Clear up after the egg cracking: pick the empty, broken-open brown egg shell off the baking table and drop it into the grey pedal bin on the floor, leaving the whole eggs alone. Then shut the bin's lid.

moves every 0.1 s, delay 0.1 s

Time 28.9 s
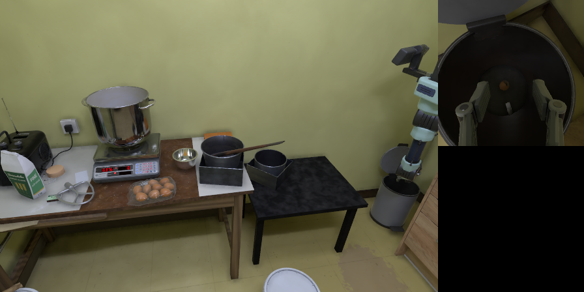C531 R839806638530581550595483472058e770731560

R496469512493476484500
R496471513493475484500
R496471514493474485500
R496471514493474484500
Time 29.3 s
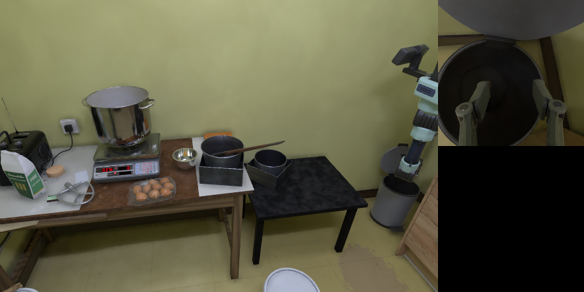C531 R838794643530580552592462504058e768731559

R496471514493475484500
R496472513493475485500
R497470513493475485500
R497471513493475484500
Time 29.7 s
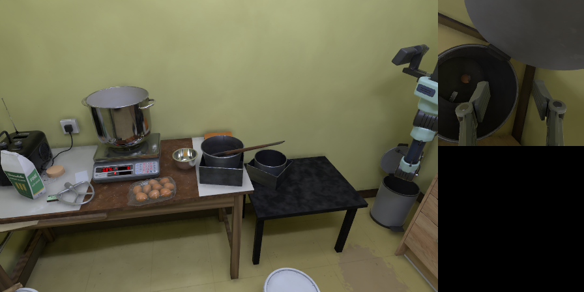C531 R836781648528579555572445542058e769731560

R495472514493475485500
R494470517493475485500
R494468521494476485500
R492468527494477486500
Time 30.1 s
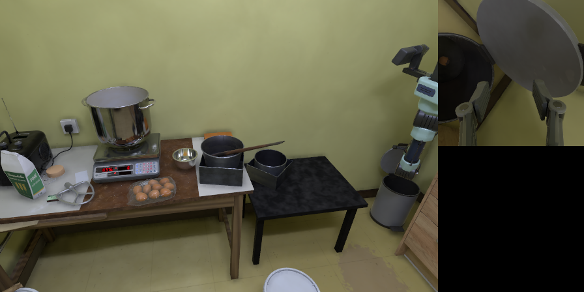C531 R834768655526578556537438569058e771730563

R490470532494479487500
R489479535495483489500
R489489535496487492500
R491496528498491495500
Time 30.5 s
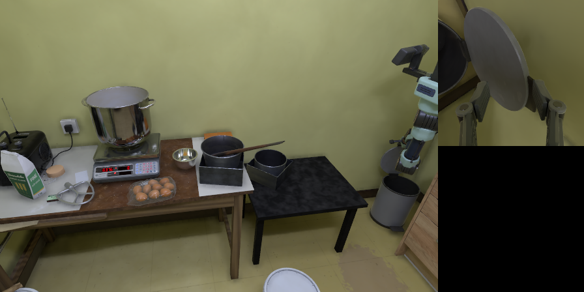C531 R830756668524578557501441581058e775728572

R494500518499495497500
R497501508
hold
hold
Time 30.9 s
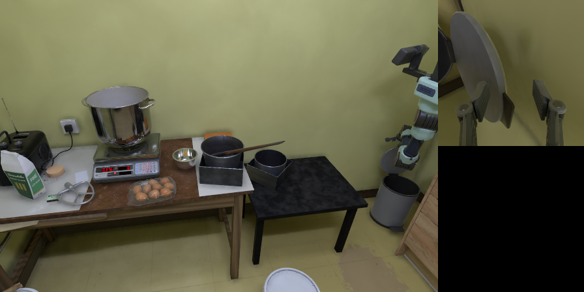C531 R828755677523579557490443582058e777726579

hold
hold
R500508500
R500518501500500501500
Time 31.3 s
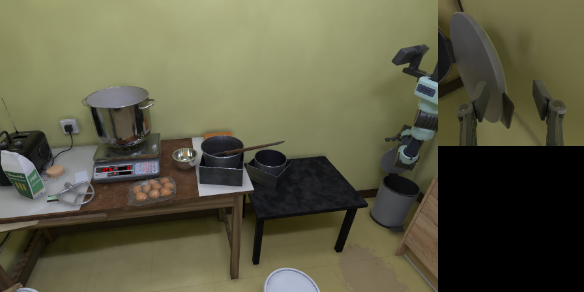C531 R828755676523579557491443582058e777726578

R501527501500501501500
R501532498
R500529487501502501500
R499521474502503501500
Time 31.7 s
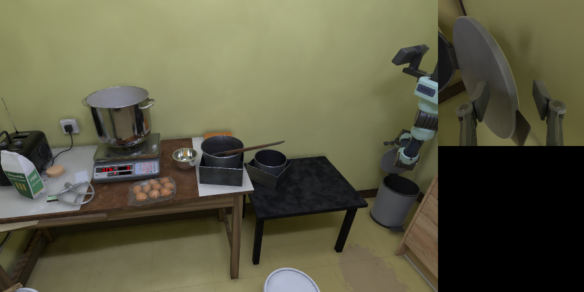C531 R828766677523579557492443582058e776726578

R498513462502504500500
R496513454501505500500
R495514449500506500500
R496516449500507501500
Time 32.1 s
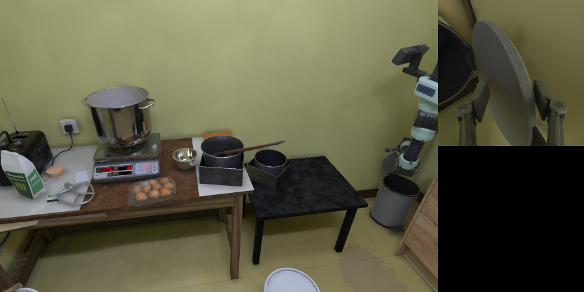C531 R827772663526577559496440580059e770730565

R496519454502509501500
R497523458503511501510
R499530461503512502500
R500536466503512502500
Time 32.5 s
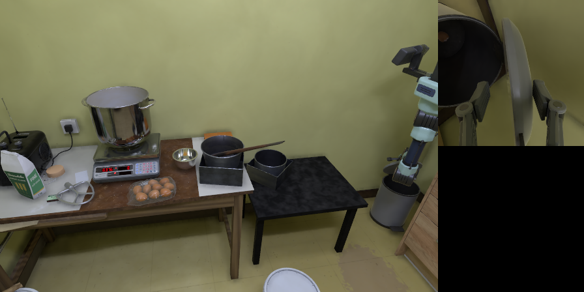C531 R825780642532575557507438578058e759732549

R501540472503512503500
R501541475504511503500
R501539479504510504500
R499536480504510504500
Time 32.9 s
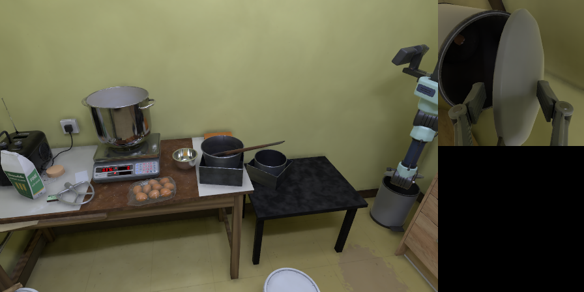C531 R825796630538574556523434572068e754731543

R497528483503508503500
R494521483502506503500
R490511482
R486506479
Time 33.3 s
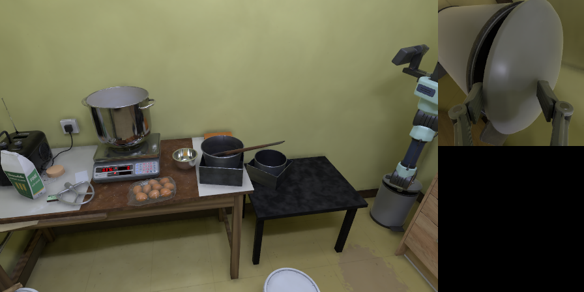C531 R824809622541573555535432565068e752731542

R485502480
R488501485
R495500493
hold
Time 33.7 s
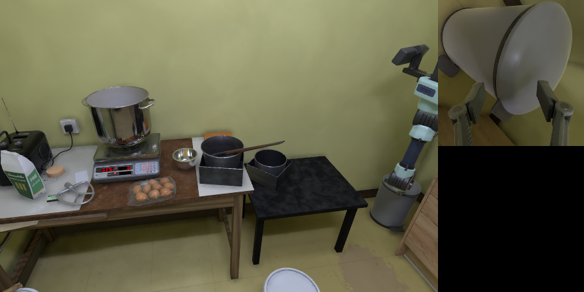C531 R818810614541573554535432565068e746729537

hold
hold
R498491497
R496480495500500500528
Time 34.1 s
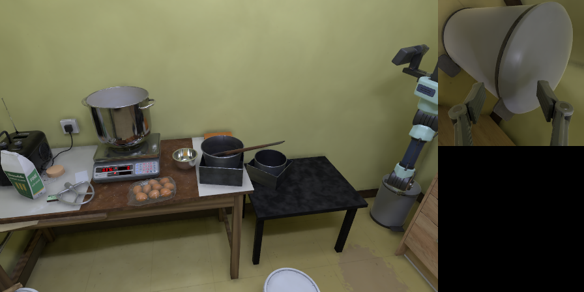C531 R818810614541573554535432565068e746729537

R495467494
R496457495
R498451497
R499452498
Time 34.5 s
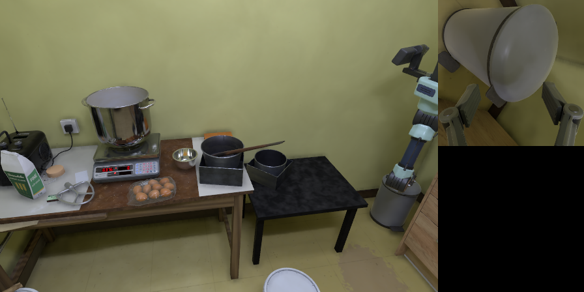C531 R816797611541573554535433565086e739727532

R500462499
R500473499
R500487500
R500496501
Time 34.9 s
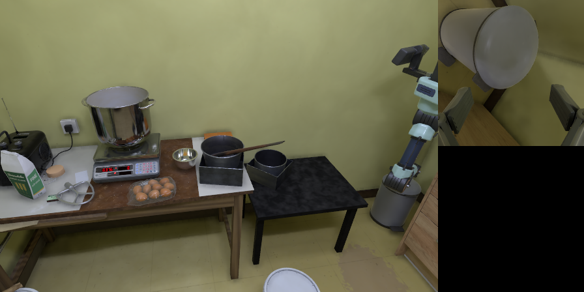C531 R816780610541574554535433565096e735725529

hold
hold
hold
hold
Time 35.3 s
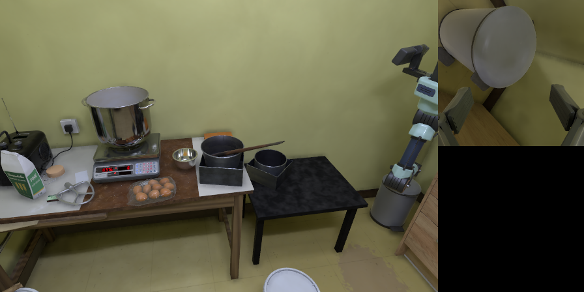C531 R816779610541573554535432565096e735725529

hold
hold
hold
hold
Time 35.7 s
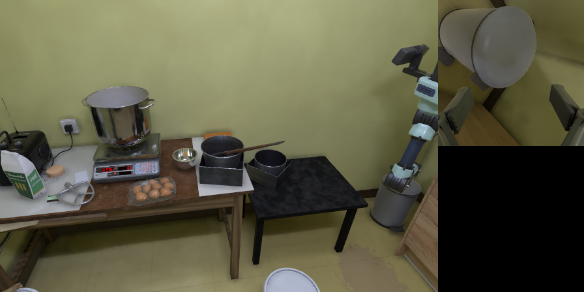C531 R816779610541573554535432565096e735725529

hold
hold
hold
hold
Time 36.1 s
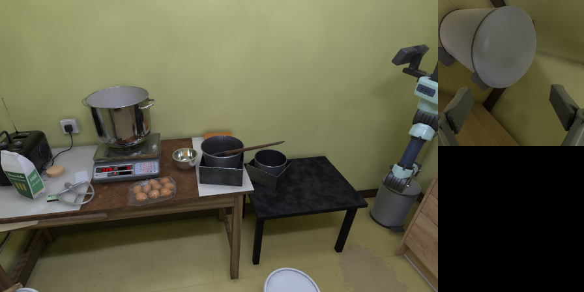C531 R816779610541573554535432565096e735725529

done
